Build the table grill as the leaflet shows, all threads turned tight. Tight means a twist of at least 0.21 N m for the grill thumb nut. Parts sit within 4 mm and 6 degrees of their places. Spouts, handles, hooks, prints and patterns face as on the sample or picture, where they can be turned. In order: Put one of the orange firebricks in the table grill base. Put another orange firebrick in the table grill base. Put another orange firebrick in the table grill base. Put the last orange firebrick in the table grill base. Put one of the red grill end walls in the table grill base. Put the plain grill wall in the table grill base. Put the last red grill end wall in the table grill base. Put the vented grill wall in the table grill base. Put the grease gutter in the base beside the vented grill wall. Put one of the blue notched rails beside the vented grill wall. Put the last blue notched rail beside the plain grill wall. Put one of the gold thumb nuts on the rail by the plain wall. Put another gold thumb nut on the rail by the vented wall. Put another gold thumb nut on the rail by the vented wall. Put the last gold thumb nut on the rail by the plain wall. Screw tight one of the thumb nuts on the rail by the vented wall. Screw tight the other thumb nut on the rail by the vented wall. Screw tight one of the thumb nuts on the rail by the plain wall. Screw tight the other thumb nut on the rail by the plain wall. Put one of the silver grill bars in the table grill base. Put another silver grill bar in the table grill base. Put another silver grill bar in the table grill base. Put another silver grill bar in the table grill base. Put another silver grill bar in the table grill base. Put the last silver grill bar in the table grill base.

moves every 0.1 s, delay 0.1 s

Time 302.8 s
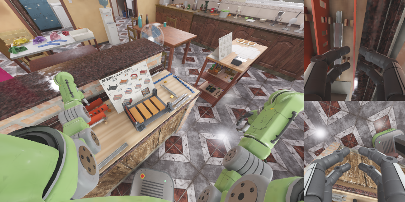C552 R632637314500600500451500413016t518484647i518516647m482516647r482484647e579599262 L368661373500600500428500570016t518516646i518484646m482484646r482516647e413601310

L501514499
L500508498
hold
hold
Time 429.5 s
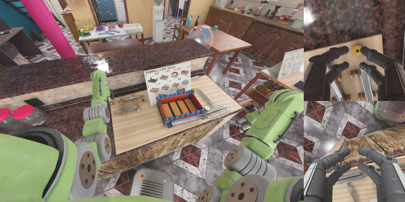C552 R632637313500600500400500491014t518485647i518515647m482515647r482485647e579597262 L412668389500600499492501600021t519519646i518481646m482481647r482519646e435605315

L499503502
hold
hold
L500499499500500500500
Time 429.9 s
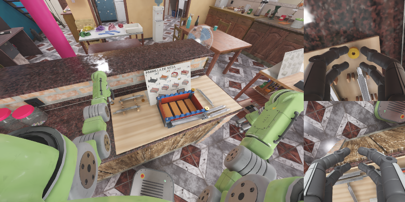C552 R632637313500600500400500491014t518485647i518515647m482515647r482485647e579597262 L411670391500600500492500600021t519519646i518481646m482481647r482519646e435605317

hold
hold
L501507498
L503514497
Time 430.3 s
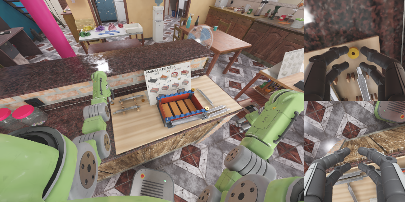C552 R632637313500600500400500491014t518485647i518515647m482515647r482485647e579597262 L411670391500600500492500600021t519519646i518481646m482481647r482519646e435604317

L503518497
L501515498
L500509498
hold
